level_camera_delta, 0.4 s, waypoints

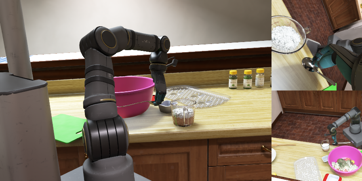R 61 310 1010, -25 90 36, 12 40 -91, 0, tips 12 35 104, 18 44 105, 5 44 105. Camera 414, -2 25 97, 100 6 0

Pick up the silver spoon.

R487563500492522493500t501516493i499490496m499491495
